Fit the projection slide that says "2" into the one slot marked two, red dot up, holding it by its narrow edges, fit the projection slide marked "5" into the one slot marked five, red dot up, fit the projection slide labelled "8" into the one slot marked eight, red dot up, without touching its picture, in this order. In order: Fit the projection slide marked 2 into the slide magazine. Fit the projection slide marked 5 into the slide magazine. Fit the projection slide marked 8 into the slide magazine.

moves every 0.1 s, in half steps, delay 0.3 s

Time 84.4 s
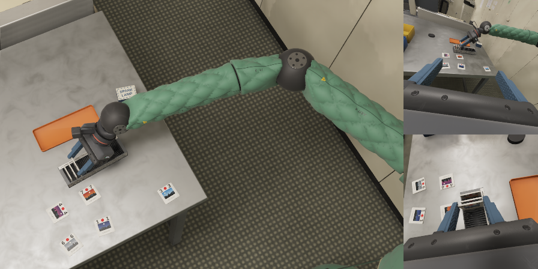C567 R439869377443573463445500584049e592809429 L474823271483525595597488521110e564869142

hold
hold
R504496501
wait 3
R504506500
R504516500
R502522501
R502518501
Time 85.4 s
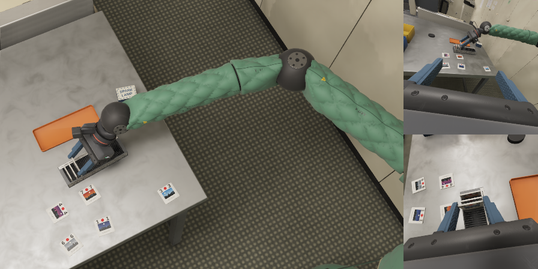C567 R439869378443573463445500584049e593809430 L474823271483525595597488521110e564869142

R502512501
R504508501
hold
R504500501500500500513
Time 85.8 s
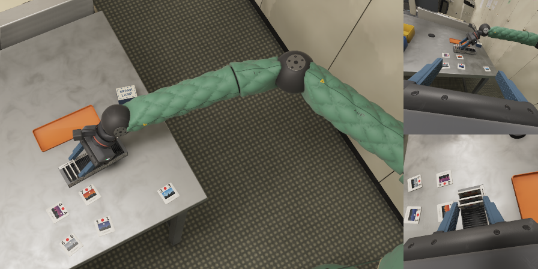C567 R439873377443573462445500584049e592811429 L474823271483525595597488521110e564869142

hold
hold
hold
hold
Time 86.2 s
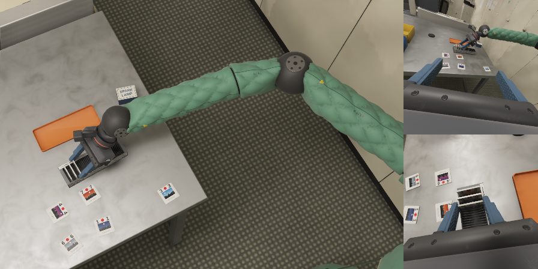C567 R439875378443573463445500584055e592812429 L474823271483525595597488521110e564869142

hold
R502470501
R506442502500500500518
R518412509
R534402519e516456521
R550410533
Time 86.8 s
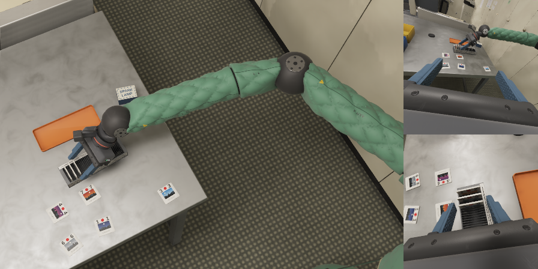C567 R439874378443573462445501584062e592811429 L474823271483525595597488521110e564869142

R559424541
R556444538
R543462529
R524480515
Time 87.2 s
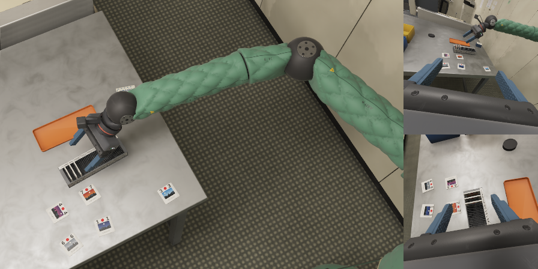C567 R445856381443573463445500584080e598801436 L474823271483525595597488521110e564869142

hold
R504498500
hold
hold
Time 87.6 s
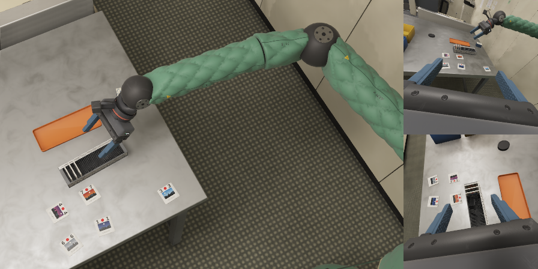C567 R453847387443573463445500584080e607797443 L474823271483525595597488521110e564869142

hold
hold
R502496501
hold
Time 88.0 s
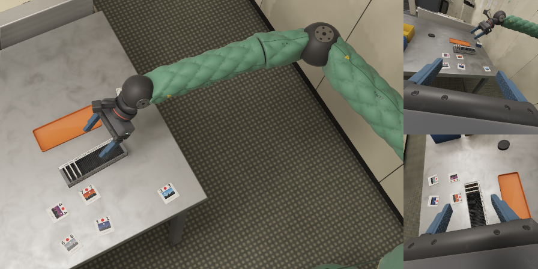C567 R453848387443573463445500584080e607797443 L474823271483525595597488521110e564869143

hold
hold
hold
hold
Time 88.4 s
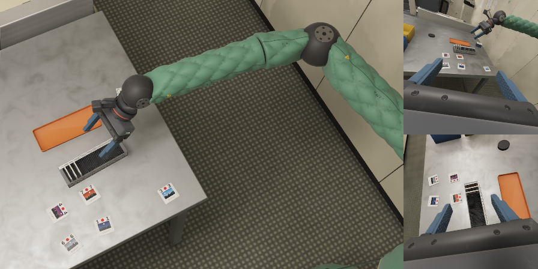C567 R453847387443573462445500584080e607797443 L474823271483525595597488521110e564869142

hold
hold
hold
hold
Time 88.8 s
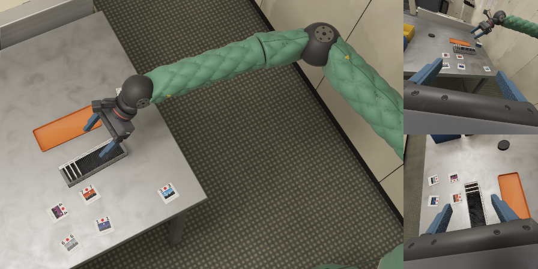C567 R453847387443573462445500584080e607797443 L474823271483525595597488521110e564869142

hold
hold
hold
hold
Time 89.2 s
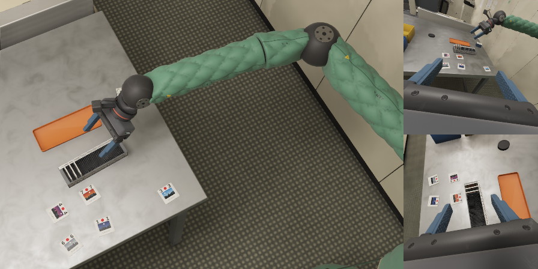C567 R453847387443573462445500584080e607797443 L474823271483525595597488521110e564869142

done
